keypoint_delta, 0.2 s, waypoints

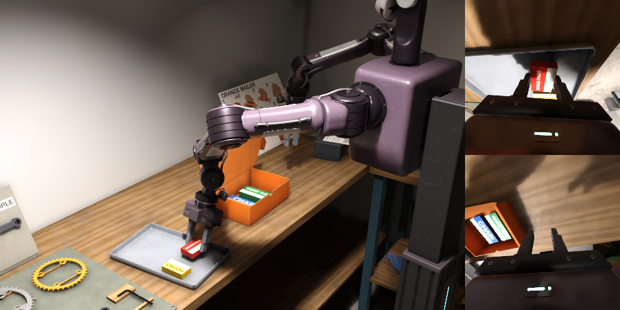R 222 764 1838, -8 99 -11, 77 14 63, 35. L -100 881 1337, -22 94 -26, 77 0 -64, 47. Base. Camera 1770, 0 41 91, 100 -1 0

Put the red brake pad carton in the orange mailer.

R500500500 L510468516490500503503500502 B500500500
